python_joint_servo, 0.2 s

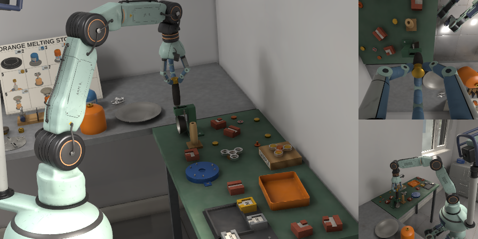R joints 19 13 78 4 78 -116, 475 -150 230, 0 0 -100, -13 99 0, 21, tips 0 -19 145, 17 8 146, -16 8 145. Torso joints 148. Base. Camera -1299 -1098 1050, 79 42 -44, 43 -90 -9
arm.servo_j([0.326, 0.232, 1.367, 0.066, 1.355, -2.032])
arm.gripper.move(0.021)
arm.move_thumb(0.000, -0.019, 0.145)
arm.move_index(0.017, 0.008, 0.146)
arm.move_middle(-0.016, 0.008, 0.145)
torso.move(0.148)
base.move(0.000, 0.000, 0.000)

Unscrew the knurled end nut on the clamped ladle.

arm.servo_j([0.323, 0.230, 1.362, 0.064, 1.362, -2.499])
arm.gripper.move(0.006)
arm.move_thumb(0.000, -0.001, 0.136)
arm.move_index(-0.006, -0.004, 0.131)
arm.move_middle(0.005, 0.000, 0.132)
